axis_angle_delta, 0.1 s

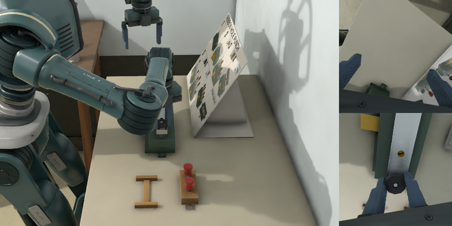R 379 -39 896, 0 0 -100, 93 37 0, 30. L 323 338 992, -1 0 -100, 94 34 -1, 110. Base. Camera 356 -1261 1673, 3 85 -52, 100 -4 0

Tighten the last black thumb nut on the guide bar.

right position: 0.1 0.1 0.0; rotation: 0.29 -0.23 -0.93 1.4; gripper: 2.4
left position: 0.0 0.0 0.0
base: 0.0 0.0 0.0
